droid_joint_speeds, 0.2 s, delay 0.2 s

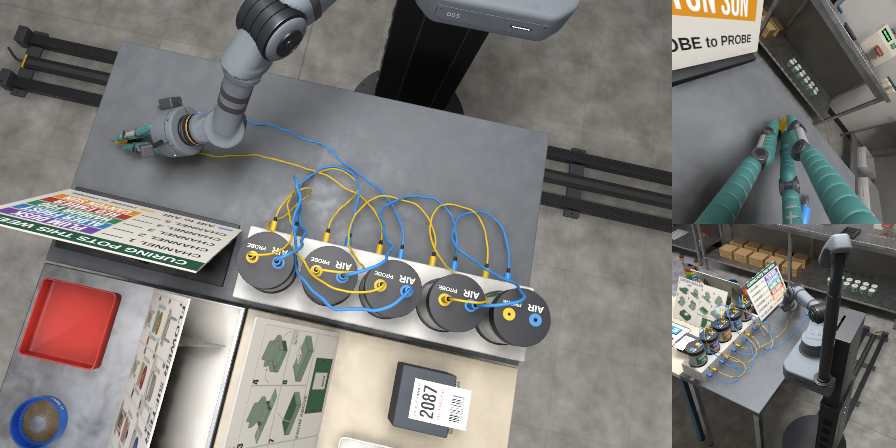R joints 77 -39 90 62 -127 50 -132, 459 -668 29, 8 -86 -51, 3 -51 86, 15. Torso joints 827. Base. Camera 768 -158 1058, -20 -1 -98, -19 98 3

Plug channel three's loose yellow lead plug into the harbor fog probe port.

[0.48, -0.80, -0.46, 1.01, -0.07, 0.30, 0.74, 1.00, 0.000, 0.000, 0.000, 0.00]
